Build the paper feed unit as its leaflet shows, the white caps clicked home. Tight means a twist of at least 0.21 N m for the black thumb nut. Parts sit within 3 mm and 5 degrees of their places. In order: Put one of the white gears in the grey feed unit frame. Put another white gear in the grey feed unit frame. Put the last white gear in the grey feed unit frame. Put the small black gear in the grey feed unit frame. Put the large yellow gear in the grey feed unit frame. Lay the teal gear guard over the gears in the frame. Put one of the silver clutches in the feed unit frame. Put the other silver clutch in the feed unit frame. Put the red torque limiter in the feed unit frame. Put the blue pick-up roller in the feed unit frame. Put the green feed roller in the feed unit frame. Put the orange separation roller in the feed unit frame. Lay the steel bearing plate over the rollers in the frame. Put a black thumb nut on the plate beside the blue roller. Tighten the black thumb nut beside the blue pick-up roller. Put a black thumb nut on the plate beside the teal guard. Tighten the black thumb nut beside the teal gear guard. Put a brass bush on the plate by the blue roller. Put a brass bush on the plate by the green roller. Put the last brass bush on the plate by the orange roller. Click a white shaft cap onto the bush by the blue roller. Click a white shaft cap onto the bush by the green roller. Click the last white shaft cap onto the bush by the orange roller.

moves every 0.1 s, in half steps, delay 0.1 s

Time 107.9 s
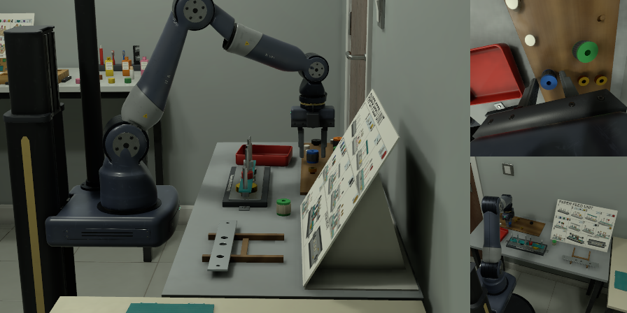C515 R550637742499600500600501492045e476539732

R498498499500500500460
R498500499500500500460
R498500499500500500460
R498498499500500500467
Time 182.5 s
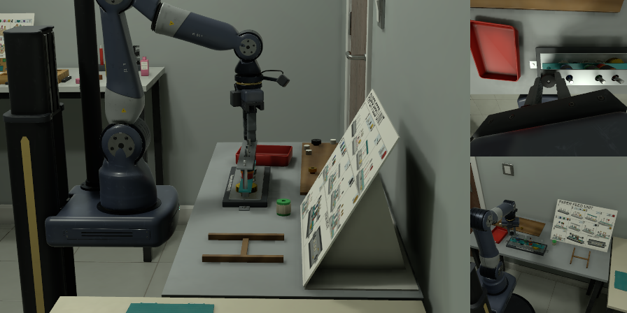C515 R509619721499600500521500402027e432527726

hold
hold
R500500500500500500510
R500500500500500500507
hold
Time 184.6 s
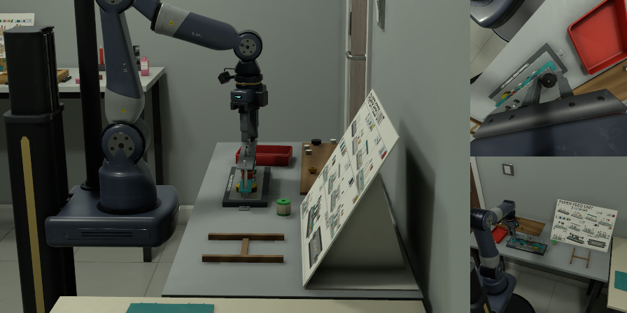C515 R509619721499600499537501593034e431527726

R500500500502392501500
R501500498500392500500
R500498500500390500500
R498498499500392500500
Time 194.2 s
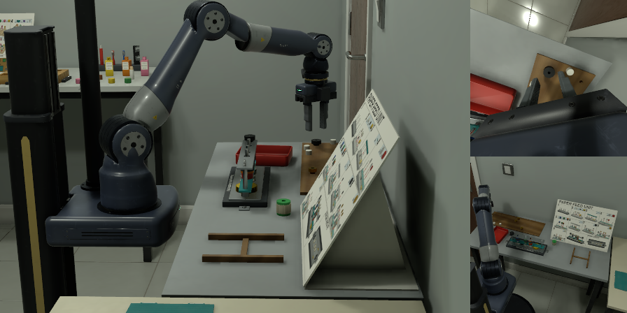C515 R557629786500600499585501552040e483547750

R499528497
R499536497
R498538499
R498530499
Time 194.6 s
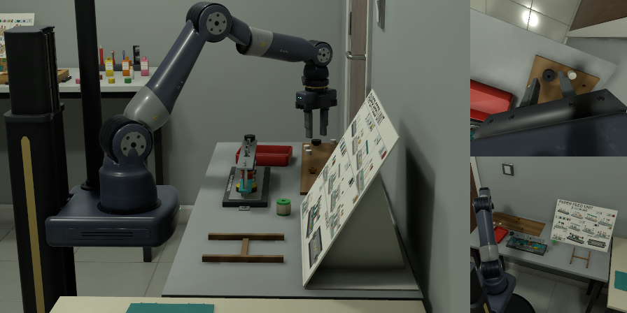C515 R557635785499600499585501552040e485548751

R498518499
R499508497
hold
hold
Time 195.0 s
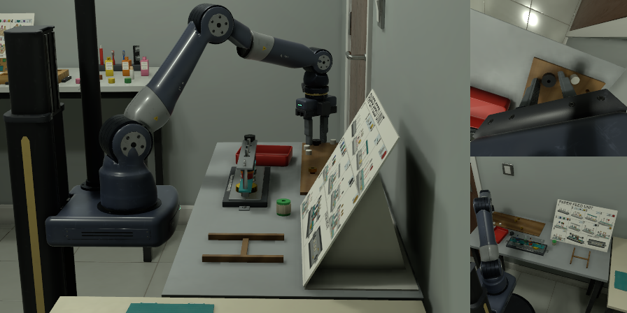C515 R557639785500600499585501552040e486549752

hold
R498498499502500501461
hold
hold
hold
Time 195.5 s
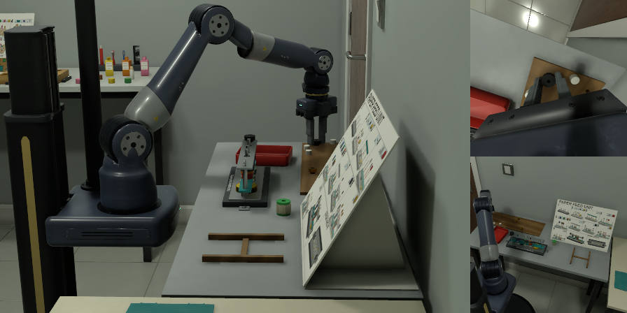C515 R557639785499600500585501552028e486550751

hold
hold
R498488499
R497470498
R495446490500498500500
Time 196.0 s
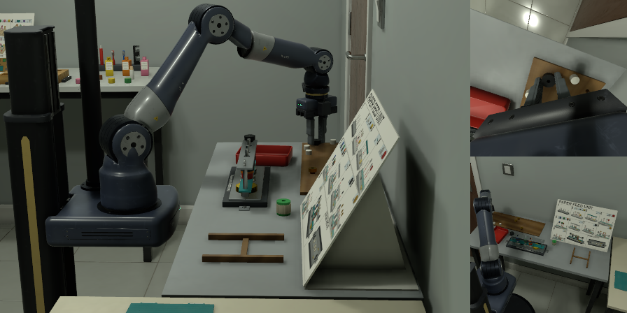C515 R557639785499600500585501552027e486549751

R488426475500492500500
R474424445500484500500
R458446408500478500500
R447464384500472500500
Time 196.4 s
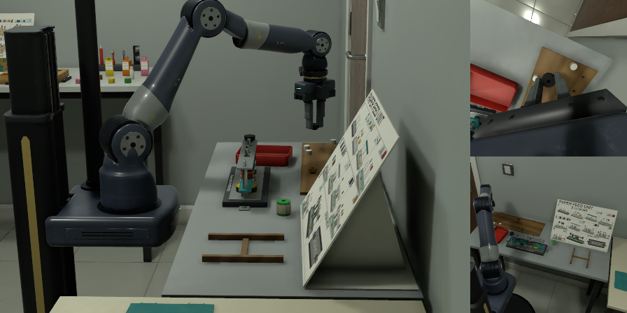C515 R555625780499600500582501557027e480544747

R442474374498466499500
R442478374497464501500
R440478372499462502500
R442478374499462502500
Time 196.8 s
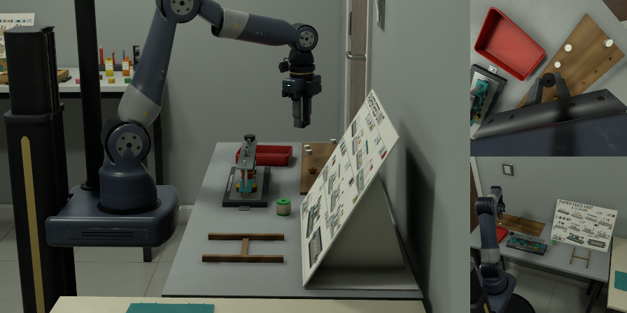C515 R543619753500600500566500575027e465533734

R441478371498460499500
R443478372497458501500
R444478373499458502500
R444480373499460502500
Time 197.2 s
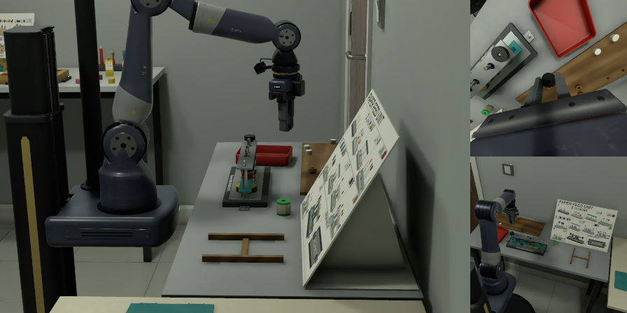C515 R531614726500600501541499591027e450529726

R442482374497462501500
R442488374497462501500
R444494373497464501500
R446498378499470502500
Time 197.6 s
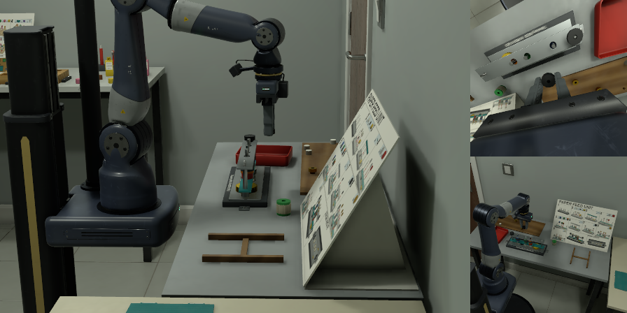C515 R518611699500600501513499599027e441527723

R450500391499476502500
R457502405497480501500
R468504424497486501500
R477506444499492502500
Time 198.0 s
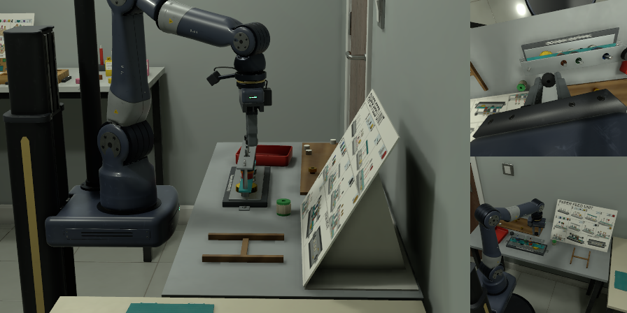C515 R508611676500600501493499600027e440527720

R485510464499496502500
R493510481
hold
hold
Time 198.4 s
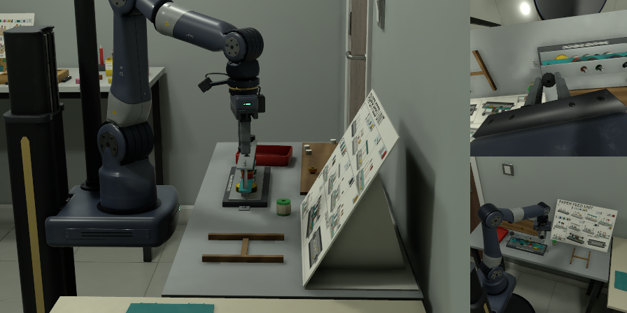C515 R504612667499600501489499599027e442528717

hold
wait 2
R499500502
R501500503
hold
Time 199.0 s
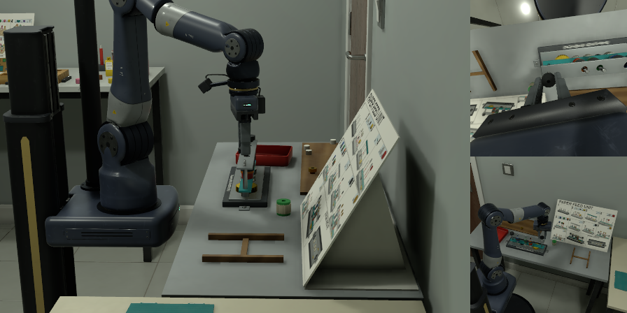C515 R504613667499600501489499599027e442528717

R500500500
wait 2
R498508499
R498514499
R500512500
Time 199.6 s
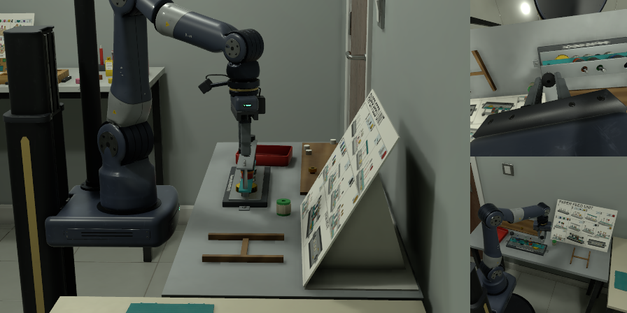C515 R504613667499600501489499599027e442528717

R500508500
R500506500
R498506499
R497506501
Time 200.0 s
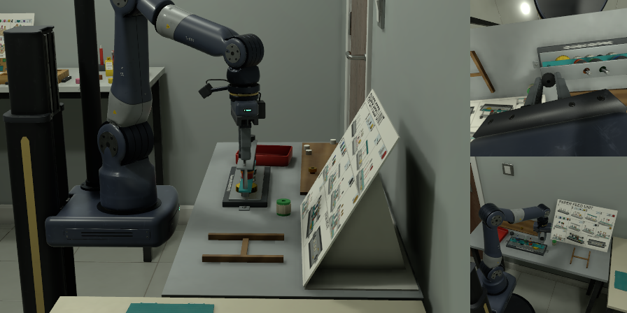C515 R505616667499600501489499599027e443528717

R499504502
R500504500
R500504500
hold
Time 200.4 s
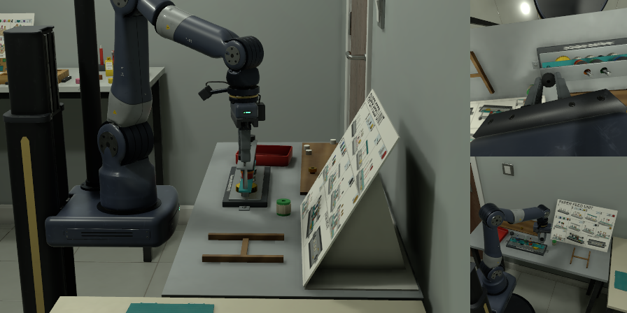C515 R504617667499600501489499599027e443528716

R500500500
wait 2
R500502500
R500506500
R500508500501522498500
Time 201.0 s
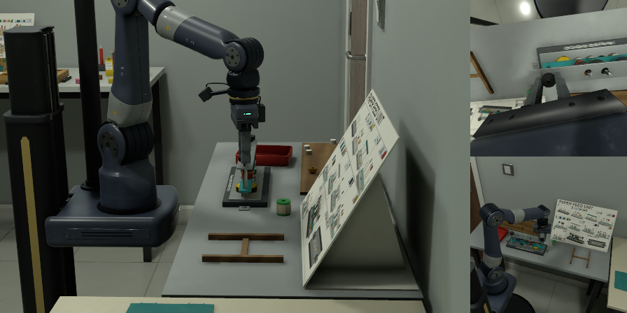C515 R504618667499600501489499599027e443528716

R500506500501558498500
R499504502500584500500
R499502502500594500500
R499502502500596500500
